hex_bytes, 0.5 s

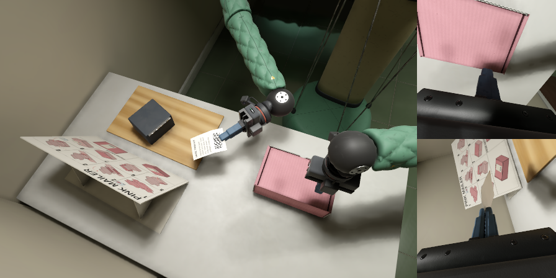R -19 721 368, -86 10 -49, 9 99 5, 0. L 238 722 201, -4 100 -8, 92 0 -39, 0. Base. Camera 1671, -8 89 45, 100 9 0

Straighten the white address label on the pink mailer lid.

4D888B56480139A780FFF800800800800800800FF9800800800
